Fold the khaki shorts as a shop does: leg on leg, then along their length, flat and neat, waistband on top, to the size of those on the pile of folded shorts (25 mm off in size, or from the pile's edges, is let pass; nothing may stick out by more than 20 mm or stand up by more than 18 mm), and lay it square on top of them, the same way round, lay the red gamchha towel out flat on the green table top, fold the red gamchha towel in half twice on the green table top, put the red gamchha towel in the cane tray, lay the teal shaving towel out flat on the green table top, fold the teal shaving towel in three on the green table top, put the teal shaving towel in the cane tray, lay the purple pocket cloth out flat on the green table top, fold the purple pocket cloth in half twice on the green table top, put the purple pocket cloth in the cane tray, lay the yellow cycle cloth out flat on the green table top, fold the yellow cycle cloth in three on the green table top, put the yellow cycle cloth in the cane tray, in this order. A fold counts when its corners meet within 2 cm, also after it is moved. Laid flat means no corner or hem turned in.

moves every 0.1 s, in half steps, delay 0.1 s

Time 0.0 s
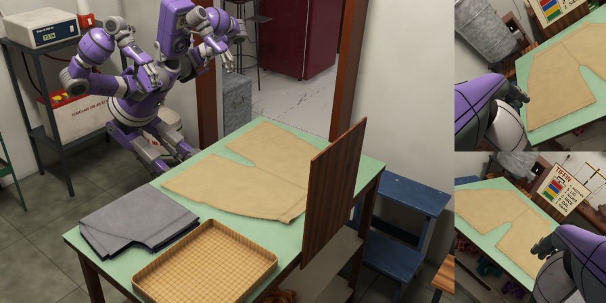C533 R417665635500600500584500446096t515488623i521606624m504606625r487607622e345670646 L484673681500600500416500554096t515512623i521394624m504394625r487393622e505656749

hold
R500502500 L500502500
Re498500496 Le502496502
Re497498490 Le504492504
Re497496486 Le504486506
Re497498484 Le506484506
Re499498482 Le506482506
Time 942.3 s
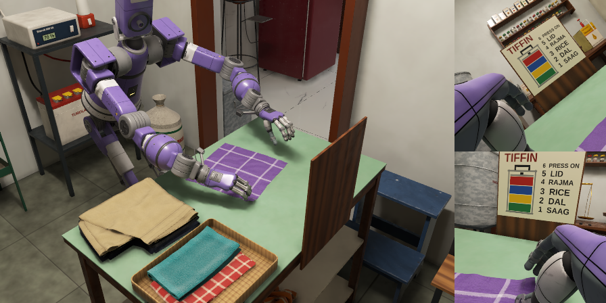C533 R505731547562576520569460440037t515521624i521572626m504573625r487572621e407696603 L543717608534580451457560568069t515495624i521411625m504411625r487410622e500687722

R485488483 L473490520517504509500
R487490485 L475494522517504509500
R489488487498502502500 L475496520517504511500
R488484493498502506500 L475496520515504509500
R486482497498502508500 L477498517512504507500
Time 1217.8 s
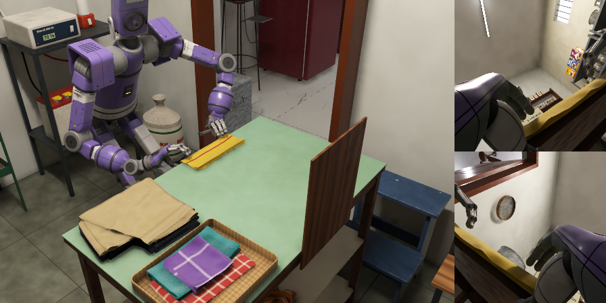C533 R452742614594526479530406517052t515514624i521580625m504581625r488580622e335738648 L486742652531527409513594532052t515487625i521420625m504420625r487419622e491696749

R500500500
hold
R500498500 L500498500500500498500
R500494500498500500500 L500494500
R500488500498500498500 L500488500498500498500
R500484500 L500484500
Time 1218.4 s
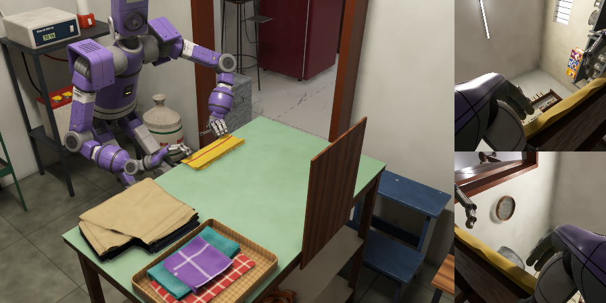C533 R452742614594526479530406518052t515514624i521580625m504581625r488580622e335738648 L486742652531526409514594532052t515487625i521420625m504420625r488419622e491696749

R500480500 L500482500
R500480500 L500480500
R498482500 L500480500t500499500
R498480502502500502500 L498480502502500502500
R496484502504500504500 L496482504504500504500t499495499
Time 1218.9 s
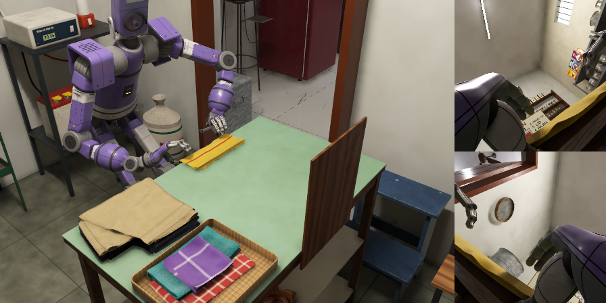C533 R452737614594526479530406517053t515512624i521580625m504581625r488580622e333737647 L486737652532526409514594532058t516492625i521420625m504420625r487419622e492693752

R498488504504500506500 L496484504504500506500t498491499
R498490502504500506500 L498490502504500506500
R500492500504500506500 L500492500504500506500t500499500
R500490498504500506500 L500490500504500506500t500501500
R502490500506500506500 L500490500506500506500
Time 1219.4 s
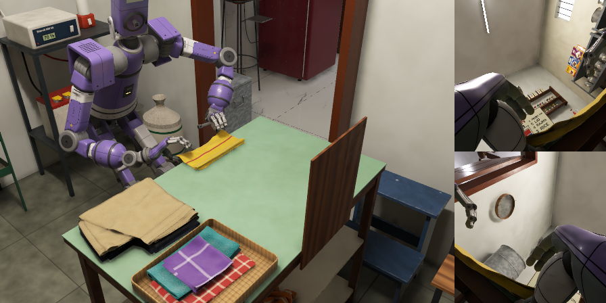C533 R452734614593531480534407514052t515513624i521580625m504581625r488580622e330735644 L486734653530531410509593536051t515485624i521420625m504420625r487419622e492690755

R502490500504500504500 L502490500
R502492498504500504500 L502492498504500504500
hold
R500498500
hold
